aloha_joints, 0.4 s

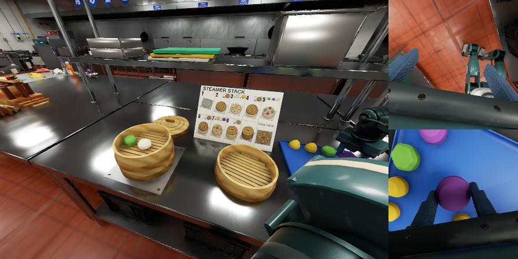R joints 87 122 -94 80 -102 76 -117, 99 -776 887, -6 -28 -96, -97 22 0, 53. L joints -4 136 19 85 136 -103 10, 372 402 1208, 0 0 -100, 0 -100 0, 110. Torso joints 336. Base. Head -32 34. Camera 104 -47 1283, 70 -44 -56, -53 -85 0
[-0.071, 2.367, 0.336, 1.488, 2.366, -1.795, 0.183, 1.00, 1.517, 2.123, -1.640, 1.390, -1.779, 1.324, -2.036, 0.48, 0.336, 0.000, 0.000, 0.000, -0.558, 0.594]

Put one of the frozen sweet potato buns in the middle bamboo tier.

[-0.069, 2.364, 0.335, 1.492, 2.365, -1.792, 0.184, 1.00, 1.500, 2.120, -1.575, 1.722, -1.812, 1.421, -1.834, 0.39, 0.338, 0.000, 0.000, 0.000, -0.557, 0.594]
